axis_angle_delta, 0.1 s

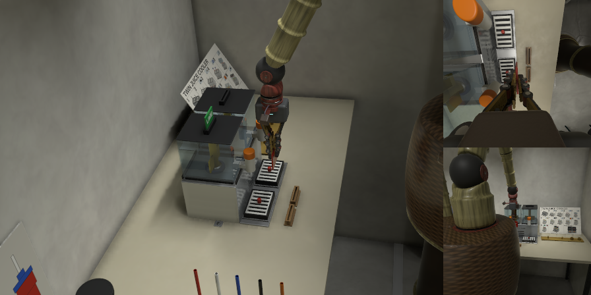R 497 319 213, 0 0 -100, -78 -63 0, 3. Base. Camera -530 1111 1164, 70 -41 -58, -57 -82 -10

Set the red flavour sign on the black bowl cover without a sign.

position: 3.4 -0.4 5.1; rotation: -1.00 0.02 -0.03 0.3; gripper: 0.0
base: 0.0 0.0 0.0
